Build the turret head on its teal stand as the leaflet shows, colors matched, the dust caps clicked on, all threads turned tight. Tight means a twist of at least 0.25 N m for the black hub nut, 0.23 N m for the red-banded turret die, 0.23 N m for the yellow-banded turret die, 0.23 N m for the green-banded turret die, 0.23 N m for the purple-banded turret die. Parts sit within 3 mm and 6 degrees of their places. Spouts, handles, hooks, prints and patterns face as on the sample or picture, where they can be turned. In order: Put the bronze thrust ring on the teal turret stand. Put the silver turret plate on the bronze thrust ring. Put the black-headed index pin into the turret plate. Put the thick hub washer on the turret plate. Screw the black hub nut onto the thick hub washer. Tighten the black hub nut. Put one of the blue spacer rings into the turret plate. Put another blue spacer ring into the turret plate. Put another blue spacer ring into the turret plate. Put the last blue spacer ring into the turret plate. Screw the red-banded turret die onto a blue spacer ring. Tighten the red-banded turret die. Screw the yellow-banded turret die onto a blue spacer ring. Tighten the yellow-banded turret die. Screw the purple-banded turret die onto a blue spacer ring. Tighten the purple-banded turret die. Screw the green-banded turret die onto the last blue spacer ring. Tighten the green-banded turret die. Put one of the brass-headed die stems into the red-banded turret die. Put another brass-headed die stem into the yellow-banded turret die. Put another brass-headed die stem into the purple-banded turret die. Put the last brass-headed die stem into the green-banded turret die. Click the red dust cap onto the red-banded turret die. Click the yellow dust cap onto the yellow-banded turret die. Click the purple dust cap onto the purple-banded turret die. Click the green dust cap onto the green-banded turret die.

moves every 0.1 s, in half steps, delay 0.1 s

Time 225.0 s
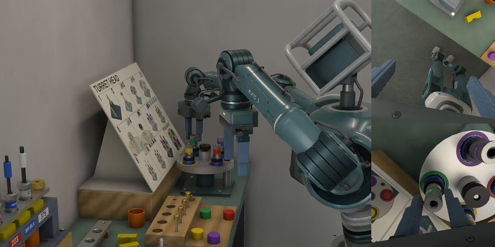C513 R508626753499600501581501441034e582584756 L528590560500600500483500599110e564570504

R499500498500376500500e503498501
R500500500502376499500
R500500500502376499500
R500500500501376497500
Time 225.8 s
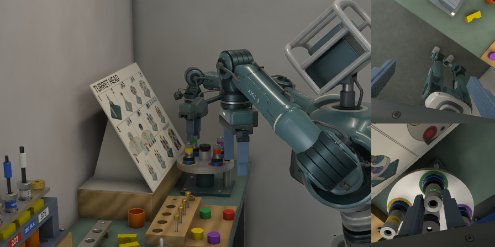C513 R508626753499600499563501577026e582585756 L528590560500600500483500599110e564570503

R500500500498624501500
R500500500499626503500
R500500500499624503500
R498500501499624503500e502492499
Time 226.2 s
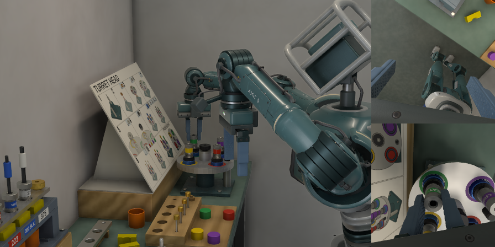C513 R508626753499600500600501503025e582584756 L528590560500600500483500599110e564570503

R498500501499624503500
R498500501501626502500
R498500501502624503500
R499500503502622503500
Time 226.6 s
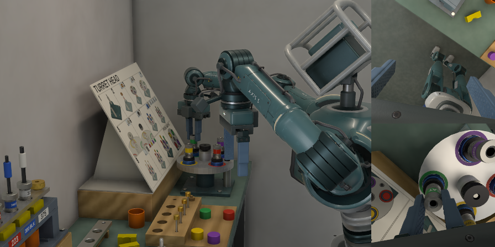C513 R508626753500600500565500424025e582583756 L528590560500600500483500599110e564570503

R499500503502624503500
R499500503501624502500e502492499
R499500503501624502500
R499500503503626501500
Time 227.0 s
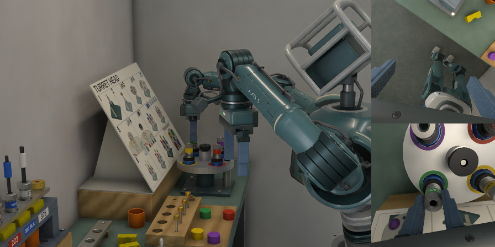C513 R508626753501600500482500402025e582583756 L528590560500600500483500599110e564570503

R499500503503624501500
R499500503501624502500
R499500503501624502500e502492499
R499500503500626500500
